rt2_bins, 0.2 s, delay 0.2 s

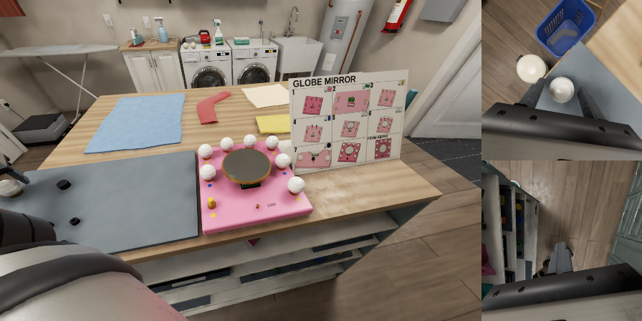R 271 -401 1012, 15 -9 -98, -50 -87 0, 0. L 89 780 947, 12 32 -94, 94 -34 0, 65. Base. Head 28 43. Camera 113 39 1351, 65 34 -68, 47 -88 0

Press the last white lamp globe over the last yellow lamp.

0 128 128 128 128 128 128 255 128 128 128 128 128 128 104 128 128 128 128 128
